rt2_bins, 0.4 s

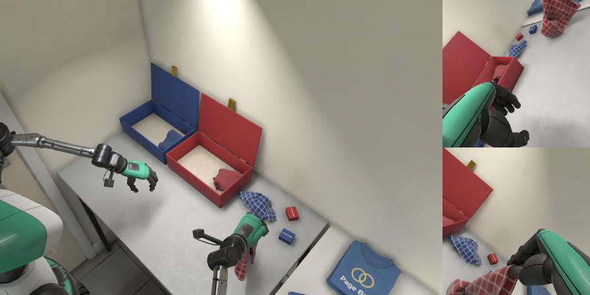R 600 -294 255, 46 6 -89, 88 12 46, 0, tips 15 40 125, 22 49 125, 4 48 126, -13 47 122, -27 49 109. L 503 144 165, 0 1 -100, -81 59 0, 41, tips 15 -19 124, 21 -75 126, 4 -75 126, -12 -75 121, -28 -77 109. Base. Camera 135 -602 1205, 50 47 -73, 67 -74 -1

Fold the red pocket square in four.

0 122 148 150 127 139 128 255 128 128 128 128 128 128 128 128 128 128 128 128 128 128 128 128 128 128 128 128 128 148 128 128 128 128 128 128 128 128 128 128 128 128 128 128 128 128 128 128
